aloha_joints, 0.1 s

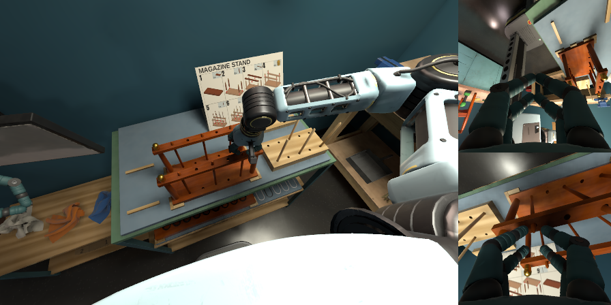R joints 96 52 -106 128 72 -76 0, 419 -154 1012, 25 0 -97, 19 98 5, 18, tips 19 -17 131, 19 17 131, -19 17 131, -19 -17 131. L joints 118 88 -117 96 -54 104 -18, 346 383 1103, -30 -53 -79, 87 -50 0, 0, tips 19 8 130, 19 -5 130, -19 -7 130, -19 6 130. Torso joints 785. Base. Head -16 57. Camera 121 -18 1472, 53 -15 -84, -28 -96 0
[2.056, 1.541, -2.051, 1.671, -0.937, 1.808, -0.318, 0.00, 0.019, 0.008, 0.130, 0.019, -0.005, 0.130, -0.019, -0.007, 0.130, -0.019, 0.006, 0.130, 1.677, 0.915, -1.848, 2.232, 1.251, -1.319, -0.003, 0.16, 0.019, -0.017, 0.131, 0.019, 0.017, 0.131, -0.019, 0.017, 0.131, -0.019, -0.017, 0.131, 0.785, 0.000, 0.000, 0.000, -0.284, 0.989]

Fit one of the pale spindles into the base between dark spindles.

[2.057, 1.542, -2.051, 1.672, -0.938, 1.808, -0.318, 0.00, 0.019, 0.006, 0.129, 0.019, -0.001, 0.129, -0.019, -0.004, 0.129, -0.019, 0.003, 0.129, 1.709, 0.927, -1.818, 2.241, 1.300, -1.349, -0.020, 0.16, 0.019, -0.018, 0.131, 0.019, 0.018, 0.131, -0.019, 0.016, 0.131, -0.019, -0.017, 0.131, 0.785, 0.000, 0.000, 0.000, -0.284, 0.989]
